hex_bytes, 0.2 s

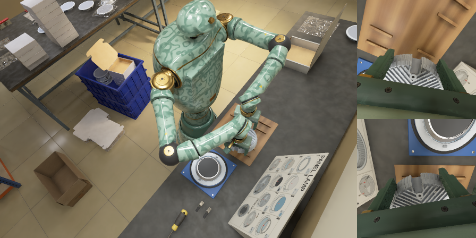R 118 932 413, -1 100 -3, -89 0 45, 81. L 183 936 545, 1 100 1, 90 -1 -43, 81. Base. Camera 1087, -14 83 54, 99 17 0

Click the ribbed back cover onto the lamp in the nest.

80080080080080080045E8008008008008008004658007A07B7
